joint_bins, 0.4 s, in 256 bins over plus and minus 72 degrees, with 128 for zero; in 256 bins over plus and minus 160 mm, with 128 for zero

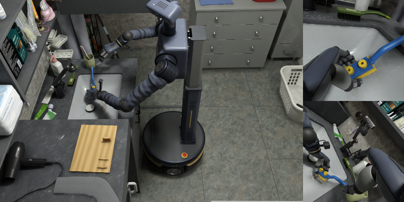R joints 7 45 -20 134 30 -51 4, 483 -160 973, 49 9 -87, 65 63 43, 72, tips 15 3 124, 24 90 125, 6 90 125, -10 40 66, -21 39 60. L joints 46 11 -84 55 8 -9 111, 603 -81 730, 3 -74 -68, -100 -3 -1, 42, tips 16 -17 124, 22 -74 125, 3 -74 126, -12 -73 121, -27 -70 109. Torso joints 726. Base. Camera 88 1351 2323, 4 -64 -77, -100 -2 -3

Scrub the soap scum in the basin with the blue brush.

128 128 128 128 128 128 128 191 128 128 128 128 128 128 128 128 128 128 128 128 128 128 128 126 128 131 127 127 134 127 71 128 128 128 128 128 128 128 128 128 128 128 128 128 128 128 128 128 128 128
